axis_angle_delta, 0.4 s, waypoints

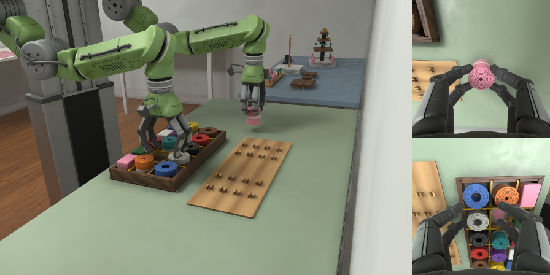R 403 -67 82, 0 1 -100, -97 -26 0, 61, tips 19 -39 146, 18 39 147, -18 38 147, -18 -38 146. L 411 336 79, 1 0 -100, -26 97 0, 29, tips 19 23 146, 18 -22 146, -18 -22 146, -18 22 146. Base. Camera 1001 -631 439, -59 71 -38, 78 63 -3

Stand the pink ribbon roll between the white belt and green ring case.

right position: 0.0 -10.4 0.0; rotation: -0.96 0.28 -0.04 0.2; gripper: 6.1; thumb: 0.0 0.0 0.0; index: 0.0 0.0 0.0; ring: 0.0 0.0 0.0
left position: 0.3 -7.2 3.8; rotation: 0.54 0.79 -0.27 0.7; gripper: 1.4; thumb: 0.0 -1.2 -0.4; index: 0.0 1.8 -0.6; middle: 0.0 1.8 -0.6; ring: 0.0 -1.8 -0.6
